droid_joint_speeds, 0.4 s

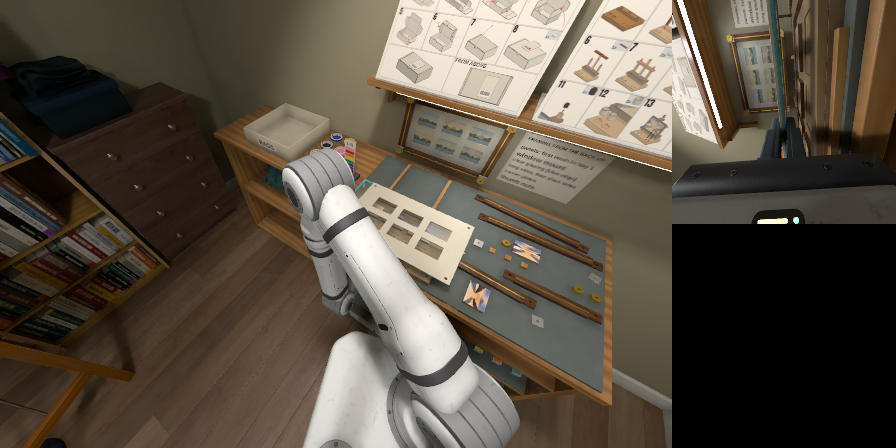R joints -54 58 137 -108 95 104, 450 174 883, 95 -30 0, 0 0 -100, 6. Torso joints 501. Base. Camera -4 173 1526, 59 19 -78, 30 -95 0

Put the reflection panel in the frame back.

[0.00, -0.05, 0.03, 0.01, 0.05, -0.02, 1.00, 0.000, 0.000, 0.000, 0.000]
